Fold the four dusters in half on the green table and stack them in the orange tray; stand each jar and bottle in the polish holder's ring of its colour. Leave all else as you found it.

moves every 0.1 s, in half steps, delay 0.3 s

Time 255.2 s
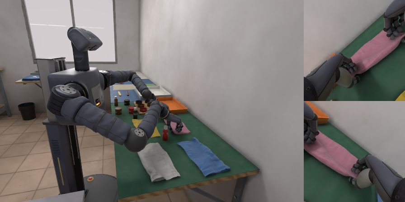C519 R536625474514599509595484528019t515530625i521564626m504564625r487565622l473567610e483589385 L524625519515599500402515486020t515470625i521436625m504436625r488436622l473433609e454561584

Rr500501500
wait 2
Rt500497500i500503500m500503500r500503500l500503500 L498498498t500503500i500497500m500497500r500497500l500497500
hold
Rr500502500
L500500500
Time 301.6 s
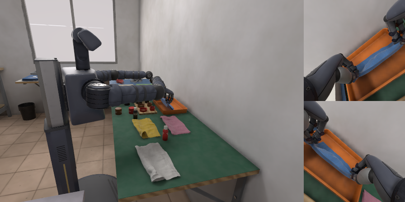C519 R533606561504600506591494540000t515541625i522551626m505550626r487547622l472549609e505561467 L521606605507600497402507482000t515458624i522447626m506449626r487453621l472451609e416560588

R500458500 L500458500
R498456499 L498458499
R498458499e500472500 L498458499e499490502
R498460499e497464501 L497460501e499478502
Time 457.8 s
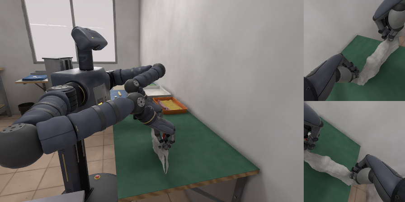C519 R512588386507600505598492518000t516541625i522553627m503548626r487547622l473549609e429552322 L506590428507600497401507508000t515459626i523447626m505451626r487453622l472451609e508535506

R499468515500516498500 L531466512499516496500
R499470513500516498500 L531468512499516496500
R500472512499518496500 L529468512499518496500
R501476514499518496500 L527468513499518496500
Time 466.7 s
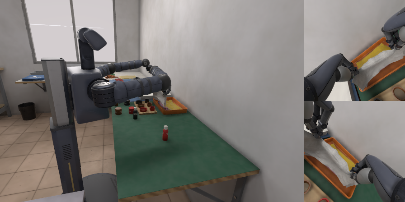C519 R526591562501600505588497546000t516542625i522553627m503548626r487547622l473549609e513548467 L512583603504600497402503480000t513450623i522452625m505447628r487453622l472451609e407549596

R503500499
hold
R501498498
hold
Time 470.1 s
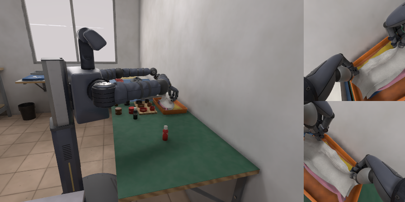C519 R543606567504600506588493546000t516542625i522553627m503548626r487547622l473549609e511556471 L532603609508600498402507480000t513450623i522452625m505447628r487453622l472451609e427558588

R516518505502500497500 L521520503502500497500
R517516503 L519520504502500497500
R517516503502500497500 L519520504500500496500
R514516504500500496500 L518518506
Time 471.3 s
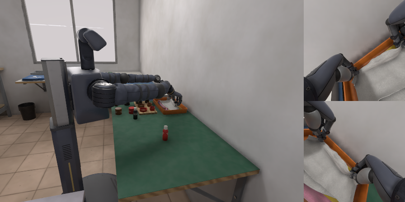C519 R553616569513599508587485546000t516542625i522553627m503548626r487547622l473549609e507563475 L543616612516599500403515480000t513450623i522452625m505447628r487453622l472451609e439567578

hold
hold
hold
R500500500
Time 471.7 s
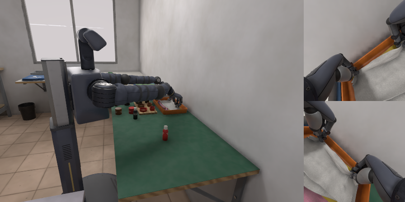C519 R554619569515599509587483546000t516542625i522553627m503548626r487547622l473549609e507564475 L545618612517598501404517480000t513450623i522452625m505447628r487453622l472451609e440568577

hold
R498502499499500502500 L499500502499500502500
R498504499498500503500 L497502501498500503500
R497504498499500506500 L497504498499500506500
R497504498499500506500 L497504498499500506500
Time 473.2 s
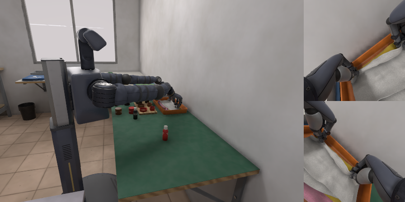C519 R553620569510599508588488546000t516542625i522553627m503548626r487547622l473549609e506565476 L544619612512599499403512480000t513450623i522452625m505447628r487453622l472451609e444567573

Rt505540476i497475487m502490493r500502500l499502500 Lt507468480i497521489m500514492r500498500l500498500
Rt502519491i498493497m501503498r500509501l498508501 Lt504490493i499504497m499499498r499489501l498492501
Rt500490499i499511499m500518500r499519501l498521501 Lt502519502i501484502m500484500r499477502l499482501
Rt499479500i499516499m500521500r499521500l500520500 Lt503528503i500478501m503482499r500479500l500480500
Rt499474501i499517498m501521500r500515500 Lt504533503i500483501m503482499r501489499
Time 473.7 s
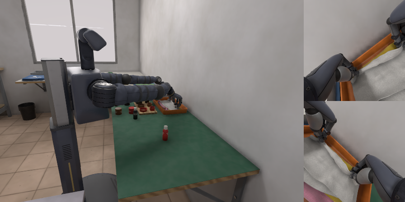C519 R552620569510599508588488546000t516543624i522555627m504550625r487549622l472551609e506565476 L544619612512599499403512480000t512449622i521452625m501448627r487451622l472448609e444567573

Rt499483501i500511499m501511500r501509499l501507499 Lt501518501i499488499m501492498r501494498l501492499
Rt500495500i500503500m500503500l501504499 Lt500506499l501496500
Lt500499500m500501500l501497500
Lm500501500
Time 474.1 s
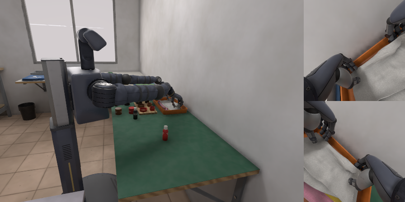C519 R552620569510599508588488546036t515522624i521572625m504573625r487570622l472571610e506565476 L544619612512599499403512480034t515479625i522432626m504428626r487431622l472429609e444567573

Rm500499500
hold
L500498500
hold
hold
R500498500 L498498499
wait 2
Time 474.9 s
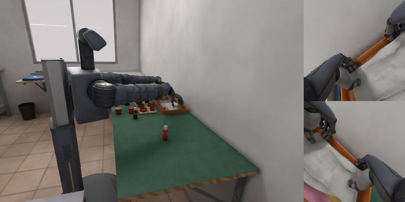C519 R552620569510599508588488546035t515522624i521571626m504571625r488572621l473574609e506565476 L544619612512599499403512480034t515478625i521429625m504429625r487428621l473426609e444567573

R498498499 L500498500
R498496499 L500496500
R500492500 L500492500
R500490500 L500490500
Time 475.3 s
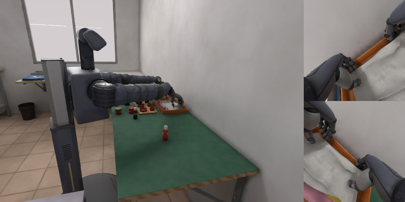C519 R552619569510599508588488546035t515522624i521571626m504571625r488572621l473574609e506565476 L543619612512599499403512480034t515478625i521429625m504429625r487428621l473426609e443567574

R500488500 L500488500
R500486500 L500486500
R500484500 L499484497
R500482500 L499484497
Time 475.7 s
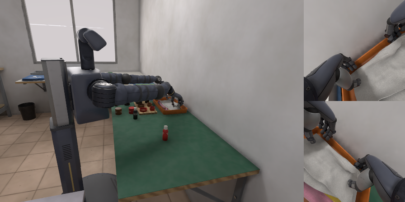C519 R552618569510599508588488546035t515522624i521571626m504571625r488572621l473574609e507564475 L544617612512599499403512480034t515478625i521429625m504429625r487428621l473426609e443566574

R500482500 L500482500
R498482499 L500480500
R498480499 L500480500
R500484500 L500484500
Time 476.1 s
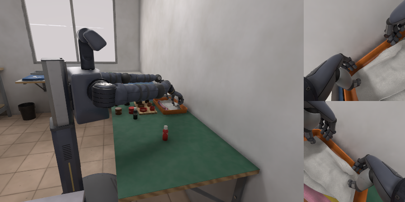C519 R552614569510599508588488546035t515522624i521571626m504571625r488572621l473574609e507562475 L544613612512599499403512480034t515478625i521429625m504429625r487428621l473426609e443564575

R501492498
hold
hold
hold
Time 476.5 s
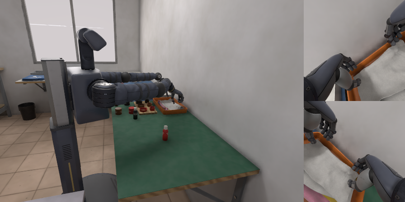C519 R552611569510599508588488546035t515522624i521571626m504571625r488572621l473574609e508560475 L544610612512599499403512480034t515478625i521429625m504429625r487428621l473426609e442563576

R500500500
hold
R500498500e498492503 L500498500e497490501
R500490500e498484503 L500490500e497482501
R500478500e498476503 L497478501e499478502
R498468499e499470502 L498468499e499472502
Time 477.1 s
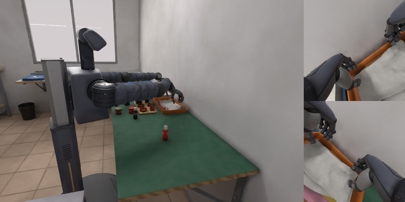C519 R552611569510599508588488546035t515522624i521571626m504571625r488572621l473574609e507560475 L544610612512599499403512480034t515478625i521429625m504429625r487428621l473426609e442562576

R498460499e499462502 L500460500e499462502
R500456500e500462500 L500454500e499460502
R500458500e499464502 L500456500e499462502
R499462497e499464502 L498464499e499466502
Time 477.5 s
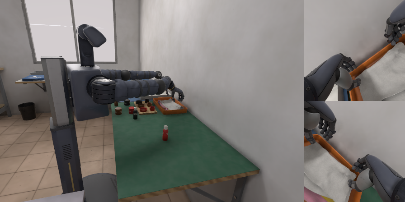C519 R552604569510599507588488546035t515522624i521571626m504571625r488572621l473574609e507553475 L544604612512599499403512480034t515478625i521429625m504429625r487428621l473426609e442555576

R498460499e499460502 L500462500e500462500
R500464500e499464502 L500464500e500464500
R500464500e499464502 L501462498e500464500
R501466498e499466502 L501468498e500466500
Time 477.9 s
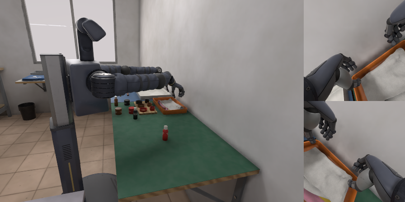C519 R552596569510599507588488546035t515522624i521571626m504571625r488572621l473574609e508544475 L543596612512599499403512480034t515478625i521429625m504429625r487428621l473426609e442547576

R500466500e499468502 L500466500e500468500
R500466500e499466502 L500466500e498466499
R498468499e499468502 L500468500e500466500
R498466499e499468502 L500466500e498468499
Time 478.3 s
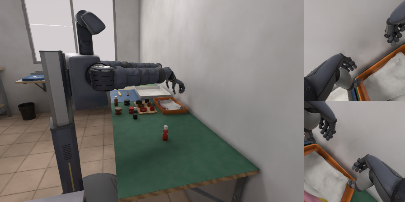C519 R553587569510599508588488546035t515522624i521571626m504571625r488572621l473574609e507537475 L544587612512599499403512480034t515478625i521429625m504429625r487428621l473426609e442539576

R501466498e499464502 L498464499e499466502
R501460498e499458502 L498458499e499458502
R498458499e499458502 L500456500e500456500
R498454499e499458502 L501456498e500456500
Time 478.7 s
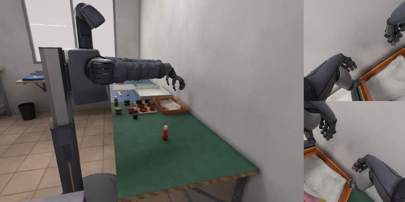C519 R552580569510599508588488546035t515522624i521571626m504571625r488572621l473574609e507529475 L544580612512599499403512480034t515478625i521429625m504429625r487428621l473426609e442532576

R500456500e499458502 L501458498e500458500
R501464498e499462502 L500462500e500464500
R500462500e499462502 L500462500e500462500
R500462500e499462502 L500464500e500462500
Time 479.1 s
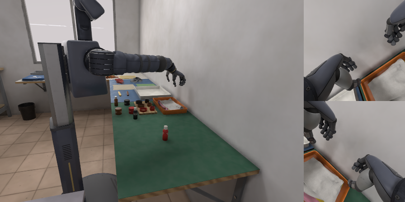C519 R552571569510599508588488546035t515522624i521571626m504571625r488572621l473574609e508520475 L544571612512599499403512480034t515478625i521429625m504429625r487428621l473426609e442522576

R498464499e499464502 L500462500e500464500
R498468499e499466502 L498468499e500466500
R500474500e496470502 L500474500e501468498
R500486500e498482503 L500486500e498482499
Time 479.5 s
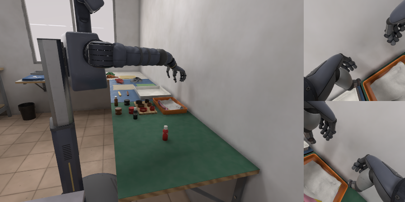C519 R552562569510599507588488546035t515522624i521571626m504571625r488572621l473574609e508511475 L544561612512599499403512480034t515478625i521429625m504429625r487428621l473426609e442514576

Le500496500
R500500500
hold
hold
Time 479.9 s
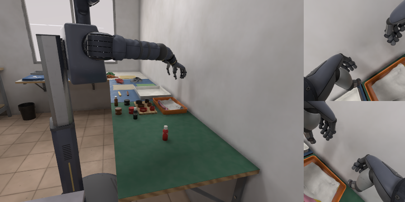C519 R552558569510599507588488546035t515522624i521571626m504571625r488572621l473574609e507507475 L543558612512599499403512480034t515478625i521429625m504429625r487428621l473426609e442510576

hold
Lt500501500i500498501
Lt500507501i500491502m500495501r500504499l500501500
Lt500519501i501482502m500484502r501520487l502513496
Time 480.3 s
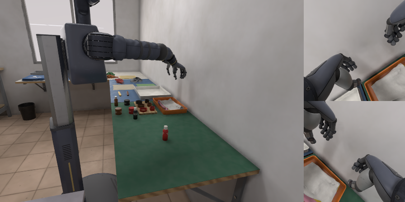C519 R552558569510599508588488546035t515522624i521571626m504571625r488572621l473574609e507507475 L544558612512599499403512480034t515478625i521429625m504429625r487428621l473426609e442510576

Lt500528499i502472499m501473501r502532465l506529483
Lt500528497i502474497m502471499r503527455l507534461
Lt500518497m502479498r502511460l503521459
Lr501502481l501507471
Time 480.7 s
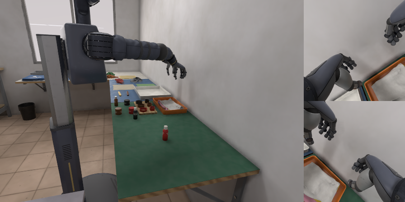C519 R552558569510599508588488546035t515522624i521571626m504571625r488572621l473574609e507507475 L544558612512599499403512480067t515494626i522411627m504414627r488449608l475440605e442510576

Lr500500494l500499486
Lt500501500r500499496l500499494
hold
hold
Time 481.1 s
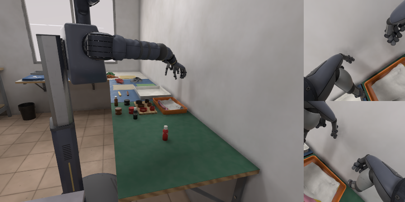C519 R552558569510599508588488546035t515522624i521571626m504571625r488572621l473574609e507507475 L544558612512599499403512480096t515512623i523394624m506394625r490461570l479461562e442510576

Rt500498500i500503500m500501500 Lr500500499
Rt500490502i501513502m500508501r500492497l500497500
Rt500478502i502521502m501520502r501474482l503483494
Rt500471499i503528499m502529501r502468460l506468478
Rt500475497m502527499r502478453l506470460
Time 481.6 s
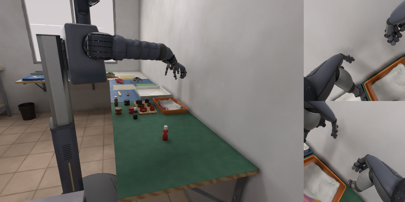C519 R552558569510599508588488546040t515520625i521575626m504573625r488571621l473573609e507507475 L544558612512599499403512480096t515512623i523394624m506393625r490460566l478461560e442510576

Ri501513497r501493464l502483461
Rl501496473
Ri500503499
Rr500500498
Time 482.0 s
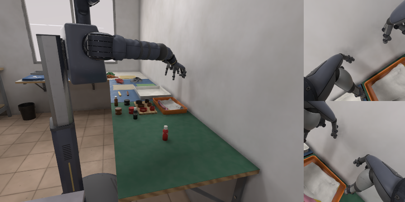C519 R552558569510599508588488546096t515489624i524603625m506604626r490540573l478539572e507507475 L544558612512599499403512480096t515512623i523394624m506393625r490460566l478461560e442510576

Rl501500498
hold
hold
hold
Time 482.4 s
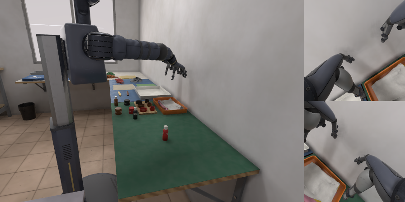C519 R552558569510599508588488546096t515487623i524606624m506606625r490540566l479539560e507507475 L544558612512599499403512480096t515512623i523394624m506393625r490460566l478461560e442510576

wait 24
R495500485499500502500t500501500i500499500 L487502499m500501500
R491502472t500502501m500499500 L474504496500498500500t500499500i500501500
R489502463497500501500 L465506496
R486504461t500502501i500499501m500498500 L463508492499498502500t500499501i500501501m500501500
R486504457498500503500 L460508493499496502500m500501500
R486506454t500502501i500498501m500497500 L459510494499496502500t500498501i500501501m500502500
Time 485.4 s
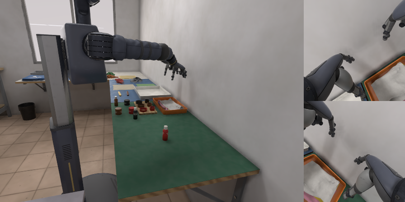C519 R551559564509599507588489546096t515489623i524605624m506606625r490540566l479539560e512507469 L539559612512599499403512479096t515511623i523395624m506394625r490460566l478461560e434510583

R485506451498500503500 L456510492498496503500e450490529
R484508449t500502501i500497501m500497500e525492454 L452512490t500498501i500502501m500502500
R485506447498500503500t500507502i500496501m500497500r500500499l500500499e523494451 L451512492501498503500
R483506446t500503500i500498500e521498450 L449512493501496503500t500499500
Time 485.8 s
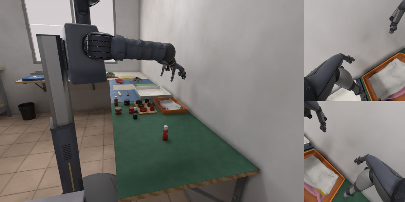C519 R548560556508600506588490546096t515491624i524603625m506603625r490540566l479539560e518507459 L531561610511599499403511476096t515510624i523395625m506396625r490460566l478461560e423510590

R483508443498500503500t500507501i500499500m500497500 L447512491499496502500t500494501i500502500m500503500r500500499l501500499
R483512439496500502500t500517502i500494501m500491500r500500497l500501498 L445516490498496503500t500498500m500502500r499500500l501500500
R483510439496500502500t500501500i500499500m500499500r500500501l501500500 L445516490500496504500t500495501m500503500r500500499l500500499
R482510436498500503500t500509501i500493501m500494500r500500499l500500499 L443518489501496503500t500501500m500501500r500500501l500501500
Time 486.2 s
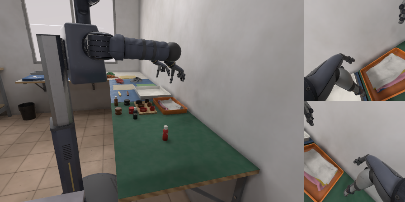C519 R544562544506600505588492547090t515495625i523599626m506600625r490540566l479539559e523506447 L520563609509600500404509474096t515508624i523398625m506397625r490460566l478461560e411509595

R482512436498500503500t500488497i500501499m500501500r500500502l500500501 L441518490499496502500i501501500m500501500
R482512433t500497500m500497500 L441520490498496503500
R483512431t500512500i500495500m500490499r500501499l501500499e506498443 L441520490498494503500t500494501i500503501m500503501r500500499
R485512431498500503500t500500499i500498500m500498500r500500501l501500501e505494438 L440520487501494503500t500498500i500503500m500503500r500500499
